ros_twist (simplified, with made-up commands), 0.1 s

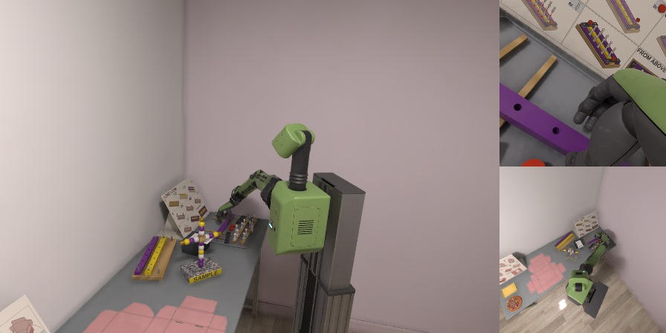R 171 -765 48, -6 4 -100, 88 -47 -7, 34, tips 15 23 124, 24 71 125, 6 71 125, -10 40 66. Base. Camera 486 962 895, -25 -93 -26, -97 24 6

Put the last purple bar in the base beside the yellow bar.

twist: {linear: {x: 0.001, y: -0.002, z: -0.035}, angular: {x: -0.12, y: -0.16, z: 0.00}}
gripper: {position: 0.034}
thumb: {thumb_x: 0.000, thumb_y: 0.000, thumb_z: 0.000}
index: {index_x: 0.000, index_y: 0.000, index_z: 0.000}
middle: {middle_x: 0.000, middle_y: 0.000, middle_z: 0.000}
ring: {ring_x: 0.000, ring_y: 0.000, ring_z: 0.000}
cmd_vel: {linear: {x: 0.000, y: 0.000}, angular: {z: 0.00}}
